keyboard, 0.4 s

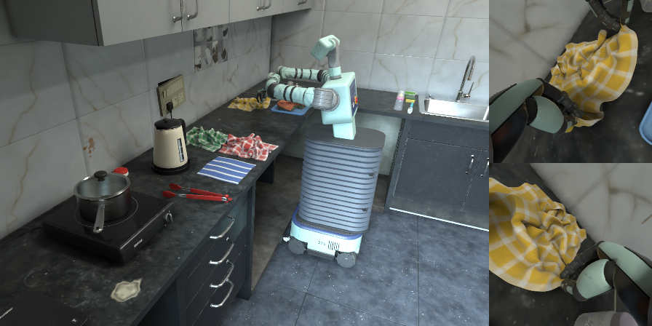R 185 716 2520, 0 100 0, -93 0 37, 0, tips 10 36 102, 18 46 105, 4 49 104. L 133 715 2349, 0 100 0, 74 0 -67, 0, tips 8 -40 101, 19 -39 102, 4 -49 105. Base. Camera 1597, 1 45 89, 100 -2 0

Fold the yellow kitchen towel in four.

R> a5 r43 s16 q2 L> a19 r43 s38 e4
